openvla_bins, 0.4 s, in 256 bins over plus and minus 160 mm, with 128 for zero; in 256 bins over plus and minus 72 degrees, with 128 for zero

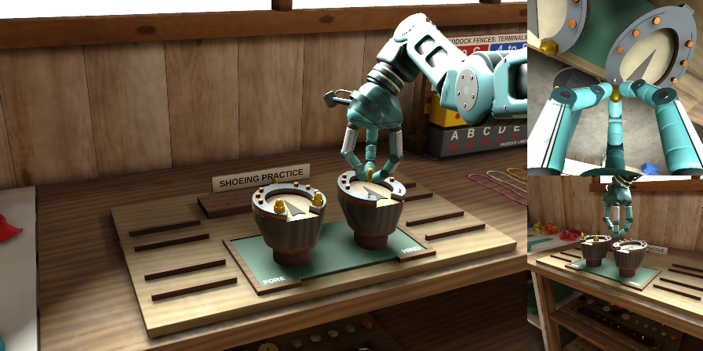R 190 -4 951, 0 92 38, 94 -13 32, 11, tips 0 -13 151, 12 7 151, -12 7 151. Base. Camera 1417, 0 -92 -38

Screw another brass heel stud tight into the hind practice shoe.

128 144 133 128 130 129 12 128 128 128 128 128 128 128 128 128 128 128 128
